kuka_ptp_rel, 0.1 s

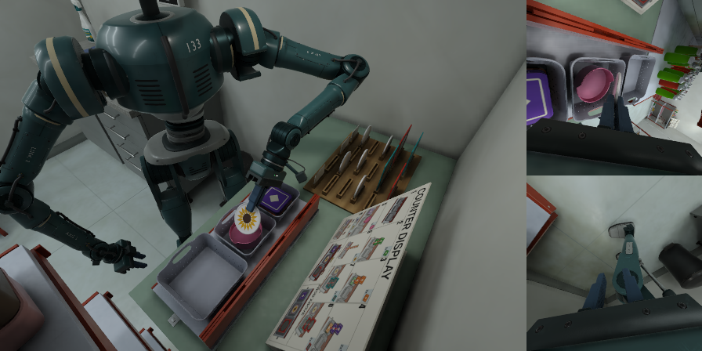R joints 17 51 -104 67 -28 12 -139, 114 -315 565, -7 41 -91, -100 2 8, 30. L joints 63 58 -92 129 -124 37 98, 365 74 960, 27 -63 -73, 24 -69 69, 4. Torso joints 478. Base. Camera 765 -76 1509, -64 30 -71, 45 89 -3

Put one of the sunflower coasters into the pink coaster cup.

L: PTP_REL {A1 -0.76, A2 -0.69, A3 0.48, A4 0.02, A5 -1.41, A6 0.35, A7 1.90}
L: GRIP(0.3)
